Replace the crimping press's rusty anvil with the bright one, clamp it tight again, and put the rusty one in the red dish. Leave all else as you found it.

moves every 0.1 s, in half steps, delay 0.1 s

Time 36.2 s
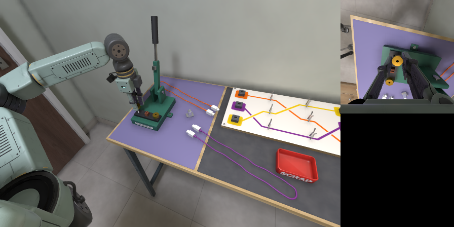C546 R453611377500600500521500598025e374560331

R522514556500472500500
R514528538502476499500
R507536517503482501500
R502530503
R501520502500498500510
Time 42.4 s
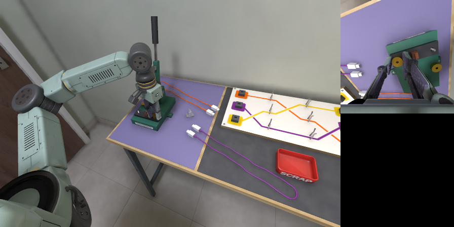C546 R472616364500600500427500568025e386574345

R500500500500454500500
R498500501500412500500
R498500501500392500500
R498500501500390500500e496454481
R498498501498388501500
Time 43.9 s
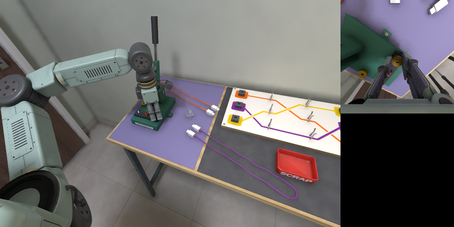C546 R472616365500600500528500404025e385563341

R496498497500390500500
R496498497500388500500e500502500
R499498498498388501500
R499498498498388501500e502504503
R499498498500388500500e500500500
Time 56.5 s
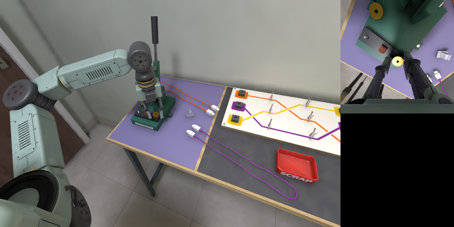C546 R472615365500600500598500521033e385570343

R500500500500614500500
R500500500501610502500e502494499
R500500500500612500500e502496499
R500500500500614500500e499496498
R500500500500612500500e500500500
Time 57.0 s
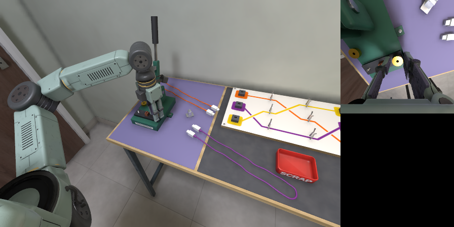C546 R472616365500600500567500426033e386571344

R500500500500614500500e501502502
R500500500500614500500e499496498
R500500500500612500500
R500500500500614500500e499496498
R500502500500612500500e502496499
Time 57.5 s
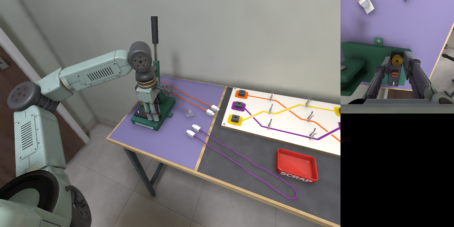C546 R472615365500600500459500409033e385572344

R500500500500612500500e499496498
R500500500500614500500e500502500
R500500500500612500500e501504502
R500500500500612500500e500498500
R500500500500614500500
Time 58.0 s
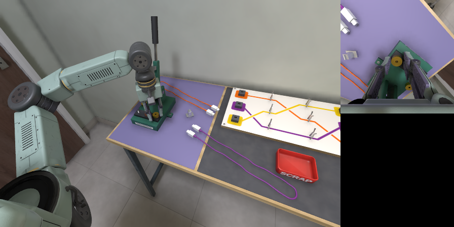C546 R472616365500600500402500478033e385572344

R500500500500614500500e501492497
R500502500500598500467
R500498500500522500500
R500500500500438500500e499472489
R500500500500394500500
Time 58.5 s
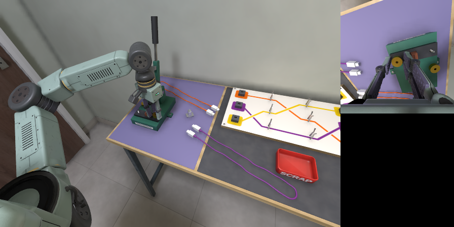C546 R472616365500600500424500565031e385572344

R498500501500386500500
R498500501500384500500
R498500501501386502500e502484495
R498500501500384500500e502496499
R498500501500384500500e499506503
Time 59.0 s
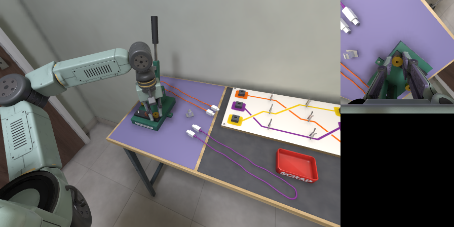C546 R472616365500600500406500467025e385563341

R497500499498388501500e500498500
R497498499498386501500e500500500
R497498499500386500500e499498498
R497498499500386500500e501504502
R497498499498388501500e500498500
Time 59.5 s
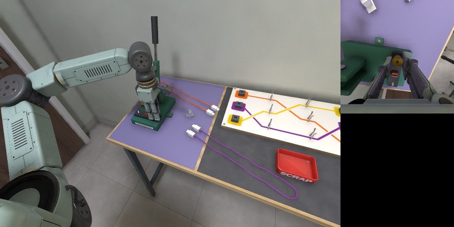C546 R472616365500600500473500404025e385563341

R497498499498388501500e501502502
R497498499500386500500e502498499
R497498499500386500500e501504502
R497498499498388501500
R497498499498388501500e502498499
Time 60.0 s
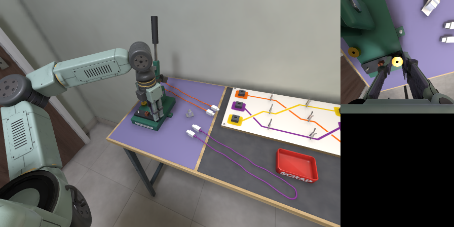C546 R472616365500600500570500429025e385563341

R497498499500388500500e501496497
R499498498500386500500e498504501
R499498498500386500500e499496498
R499498498500388500500e501504502
R497498499500386500500e499496498
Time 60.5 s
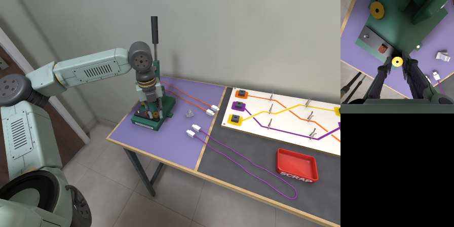C546 R472616365500600500597500524025e385562340

R497498499500396500500e499506503
R498498501500434500500
R500498500500474500500e500510504
hold
hold
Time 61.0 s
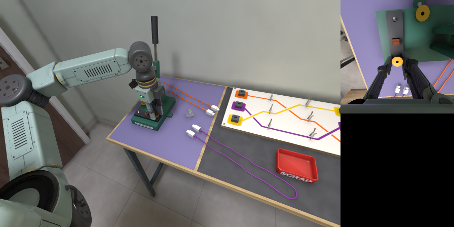C546 R472616365500600500549500587025e385563341

R498498501500548500510
R498498501500594500508
R500498500500614500500
R502500499500612500500
R502502499500612500500e503514505
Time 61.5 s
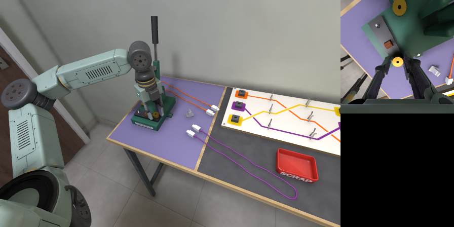C546 R472615365500600500586500550033e385569343

R500502500500612500500
R498500501500614500500e500500500
R500500500500614500500e499496498
R500500500500610500500e498504501
R500500500500612500500e500498500
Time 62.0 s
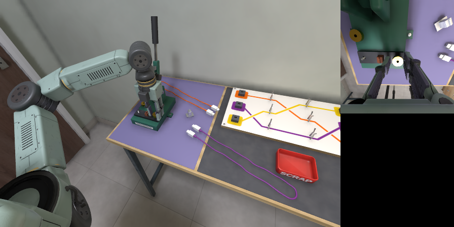C546 R472615365500600500587500450033e385571344

R500500500500612500500
R499500498500614500500e501492497
R500502500500612500500
R500500500500612500500e499498498
R500500500500612500500e500500500
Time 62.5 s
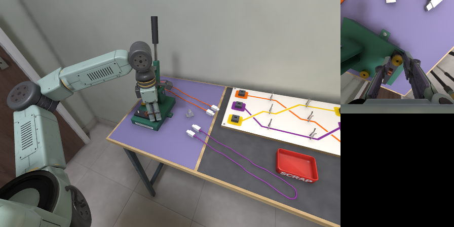C546 R472615365500600500500500400033e386572344

R500498500500612500500e498504501
R500500500500612500500e499496498
R501502502500612500500
R500500500500614500500e499494498
R502500499500612500500e502494499
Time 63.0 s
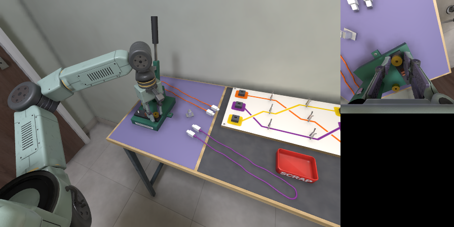C546 R472615365500600500413500450033e386572345

R500500500500612500500e499496498
R500500500500612500500e500502500
R500500500500612500500e501504502
R500500500500598500467e501492497
R500500500500520500500
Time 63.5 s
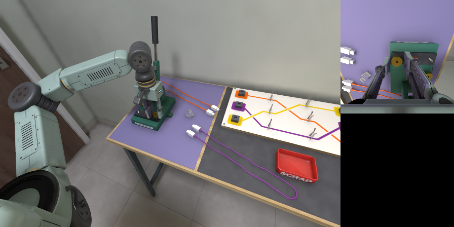C546 R472615365500600500413500550033e385572344

R500498500500436500500
R500500500500394500500e499454482
R498500501500388500500
R498500501500388500500e501484493
R498500501500386500500e501494497
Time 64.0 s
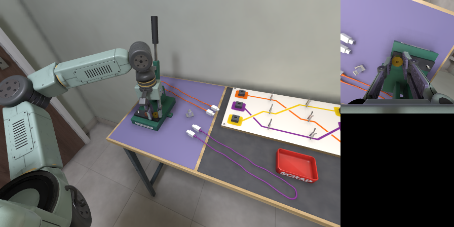C546 R472615365500600500402500517026e385563341

R498500501500386500500e501504502
R498500501500388500500e500498500
R498500501500388500500e501504502
R497500499500388500500e499498498
R497498499500386500500e499508503
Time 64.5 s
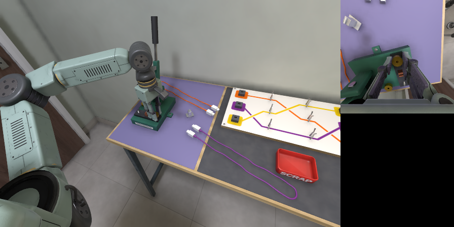C546 R472615365500600500444500417025e385563341

R497498499500386500500
R497498499500388500500e501502502
R497498499500388500500e500500500
R497498499498388501500e501504502
R497498499498386501500e501496497
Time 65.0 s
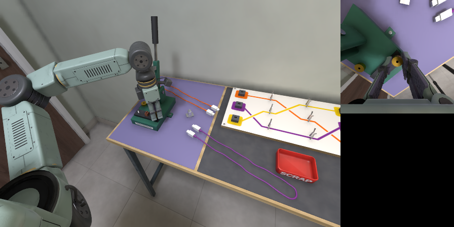C546 R472615365500600500544500410025e385563341

R497498499500386500500e499498498
R499498498500388500500e499496498
R499498498500390500500e500500500
R499498498500388500500e500498500
R499498498500386500500e501502502
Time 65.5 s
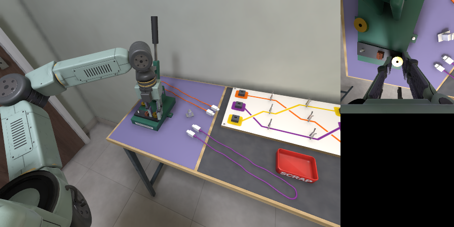C546 R472615365500600500598500483025e385562340

R499498498500386500500e500500500
R500498500500388500500e500502500
R500498500500396500500e500500500
R500498500500434500500
R500498500500474500500
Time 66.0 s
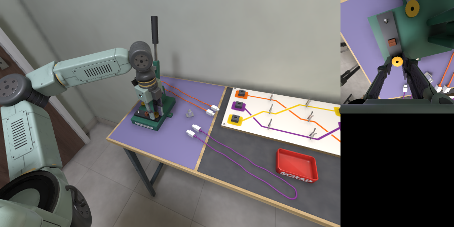C546 R472615365500600500558500582025e385562341

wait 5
R498496501
hold
hold
R500496500500546500510
R500496500500594500508
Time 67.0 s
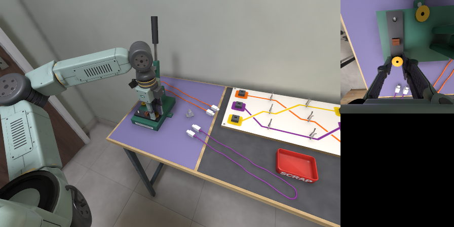C546 R472615365500600500548500588025e385562340

R500496500500612500500
R500502500500614500500e504546519
R500502500500612500500
R500502500500612500500e502510503
R500500500500612500500
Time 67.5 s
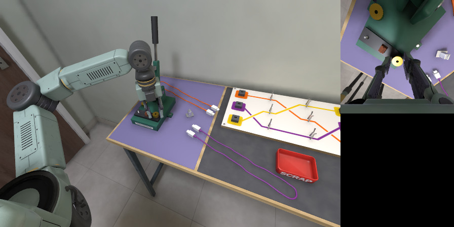C546 R472615365500600500599500511033e386572344

R500500500500614500500e501492497
R500502500500614500500
R500500500500614500500e500498500
R500500500500612500500e502494499
R500500500500612500500e500500500
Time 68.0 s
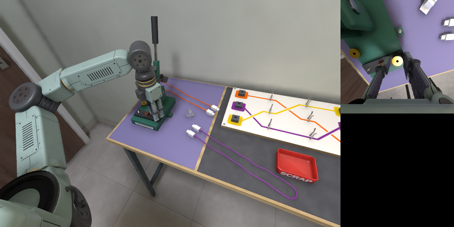C546 R472615365500600500559500419033e386572344

R500500500500612500500e500500500
R500500500500598500467
R500500500500518500500
R500500500500438500500
R500498500500396500500
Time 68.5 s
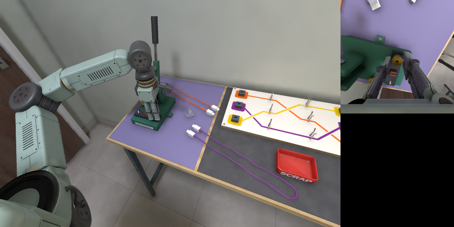C546 R472615365500600500482500402029e386572344

R500498500500388500500
R500498500500388500500
R500496500500386500500e501476490
R500496500500386500500e501484493
R500496500500388500500e500500500
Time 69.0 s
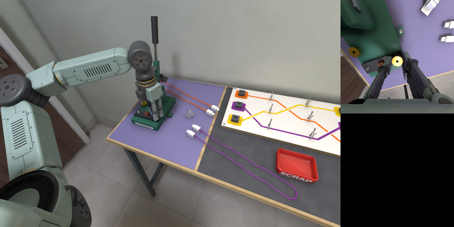C546 R472615365500600500577500436025e385563341

R500496500500386500500e502496499
R500494500500388500500e501502502
R498496501500386500500e501494497
R500500500500386500500e501504502
R500500500500388500500e502496499
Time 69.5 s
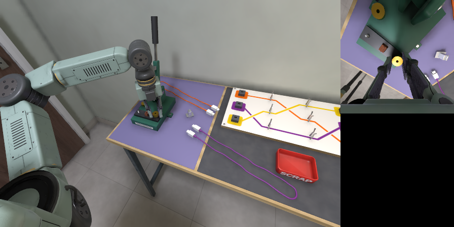C546 R472614365500600500594500535025e385562340

R500498500500396500500e502506503
R500498500500432500500e501512506
R500500500500474500500
hold
hold
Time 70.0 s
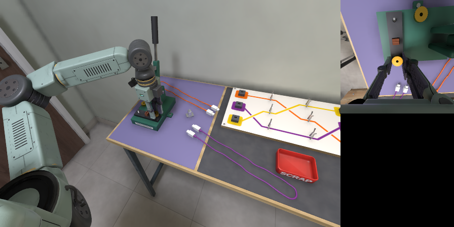C546 R472614365500600500548500588025e385563341

hold
hold
hold
R500502500
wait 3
R500488500
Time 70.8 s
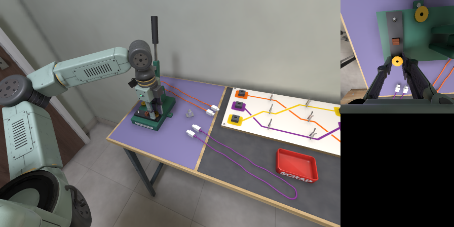C546 R472614365500600500548500587025e385563341

R503480498
R523484483500510500500
R543498467498520501500
R547526465498524501500
R536554473500524500500
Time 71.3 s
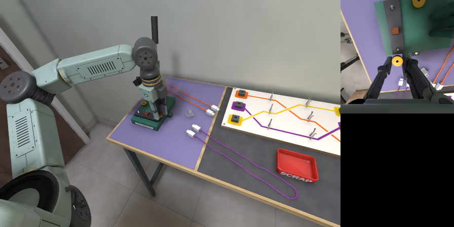C546 R478612360500600500557500582025e389562342

R520562487500518500500
R507554496e500530512
R502536499e495524507
R499522498499500498510
R500510500
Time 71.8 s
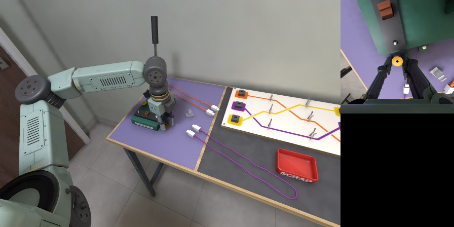C546 R482626358500600500565501576025e393568347

hold
hold
hold
hold
R500484500
R500464500
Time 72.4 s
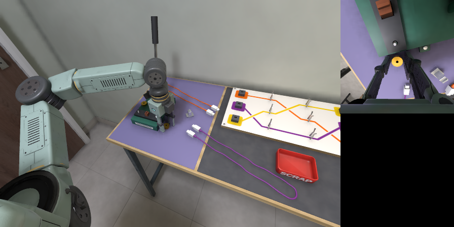C546 R482627358500600499565501576035e392569347

R498442501
R495430503501498502500
R475436516501488502500
R449450531500478500509
R426474544500476500500e445500471
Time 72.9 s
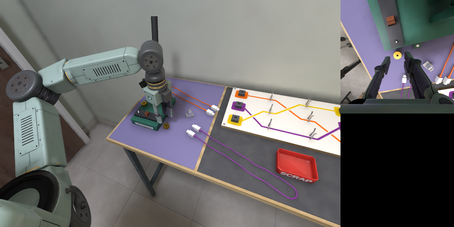C546 R480612359500600500562500579035e391562344

R420496549500476500500
R436522541500478500500
R459540525500482500500
R479550512501488502500
R493546504
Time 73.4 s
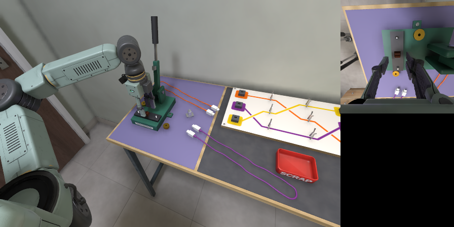C546 R463613369500600500544500590044e379564337

R499528498
hold
R500500500
R500500500500500500460
R500500500500500500460
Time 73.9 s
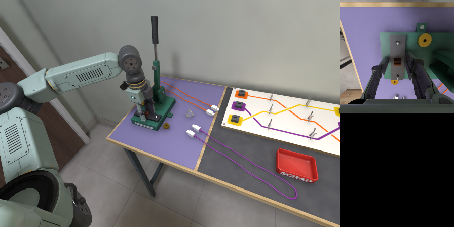C546 R462619369500600500542500591044e378566337

R500500500500500500460
R500500500500500500463
hold
hold
hold
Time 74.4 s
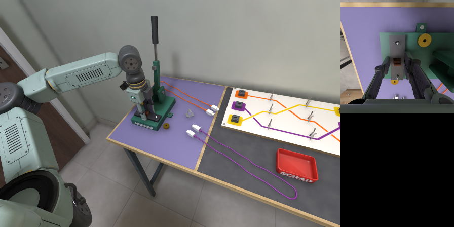C546 R462619369500600500542500591034e378566337

hold
hold
hold
R500482500
R500464500
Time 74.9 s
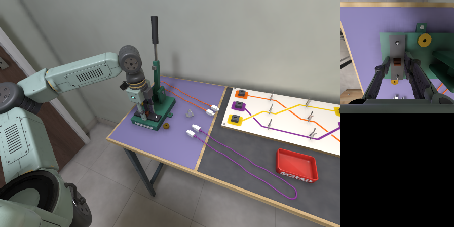C546 R462619369500600500542500591033e378566337

R500452500
R498452497
R491458480e494488490
R482468460
R468486435
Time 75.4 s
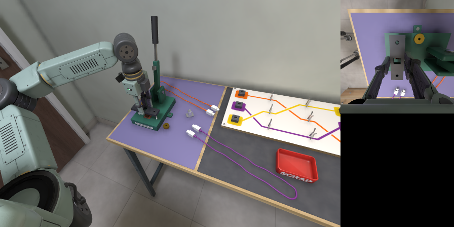C546 R461610369500600500542500591033e378562335

R460508419
R466544430
R477572451
R489578476e478538498
R498564492
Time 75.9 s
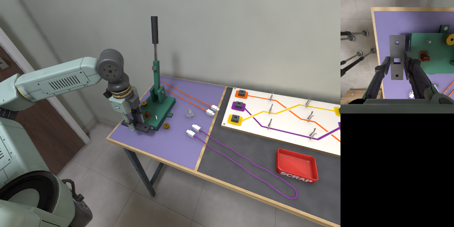C546 R453613352500600501542499591033e366564327

R499546498
R500528500500500500510
R500510500
hold
R500500500
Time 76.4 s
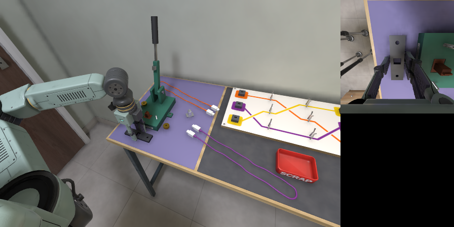C546 R453627350500600500542500591040e365570328

hold
hold
hold
R500478500
R500460500500502500500
R501460502506514503500
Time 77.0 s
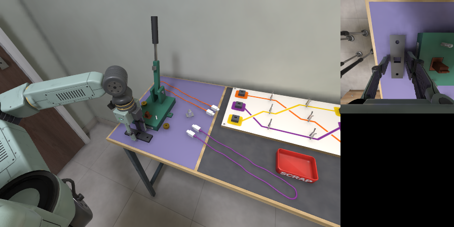C546 R453624350500600500543500591044e365569328

R501472502514528504500
R501476502516534505500
R499474503517534506500
R500476504517534506500e502496499
R500478504516536507500e501502502
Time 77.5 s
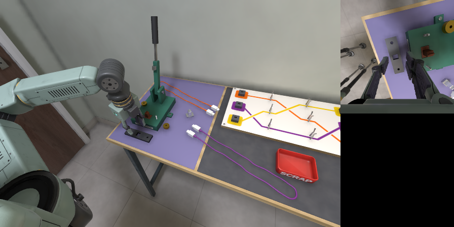C546 R453616350497599512562492578044e366565326

R502480508516534507500
R505480509517534506500
R505482509516534505500
R504482511516534505486
R505484513516534505500
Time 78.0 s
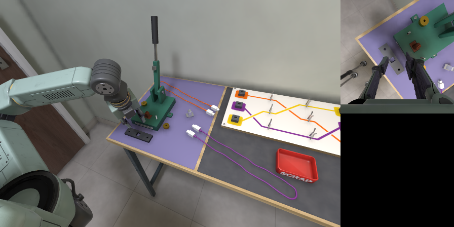C546 R453611352498596528584487552044e366565326

R508486514517534506500
R509486516517534506500
R508488518516534505500
R508490518516534505500
R510492517517534506500
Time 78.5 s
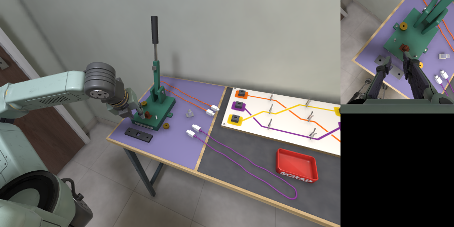C546 R455607357505590543598486517030e364567325

R510496517517534506500
R507500517516534505500
R506506515516534505500
R508510514517534506500
R510514513517536506500
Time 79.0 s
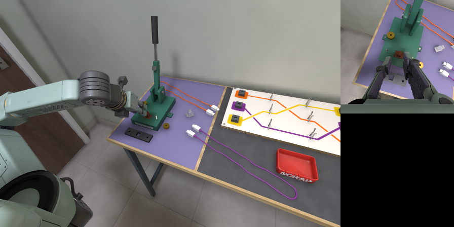C546 R457606361515584553599491487030e360573323

R508518514515534506500
R509526516514528504500
R510534517511520503500
R509534516505512502500
R506530515
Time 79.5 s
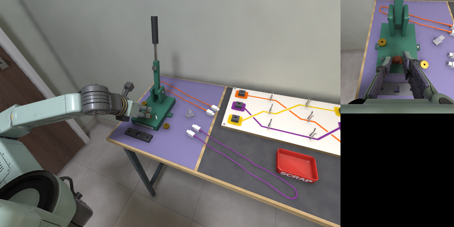C546 R460613366527577558591500458030e356583321

R502518508
R501506502
hold
R500500500500500500470
hold
hold
